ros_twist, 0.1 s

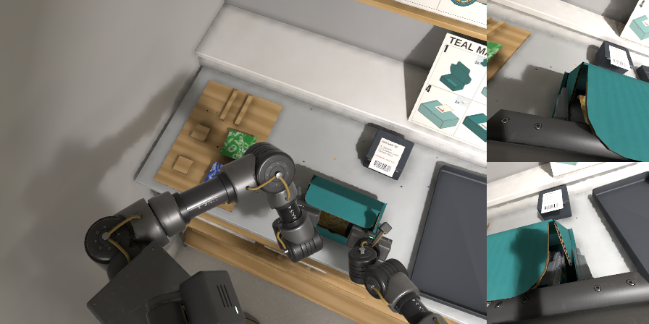R 622 -73 112, 72 28 -64, 34 -94 -3, 24. L 569 124 111, 76 29 -59, 38 -92 4, 2. Base. Camera 69 -204 1574, 27 33 -90, 70 -71 -5

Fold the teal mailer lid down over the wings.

right_twist: {linear: {x: -0.097, y: -0.047, z: 0.083}, angular: {x: -0.17, y: 0.28, z: 0.49}}
right_gripper: {position: 0.024}
left_twist: {linear: {x: 0.000, y: 0.000, z: 0.000}, angular: {x: 0.00, y: 0.00, z: 0.00}}
left_gripper: {position: 0.000}
cmd_vel: {linear: {x: 0.000, y: 0.000}, angular: {z: 0.00}}
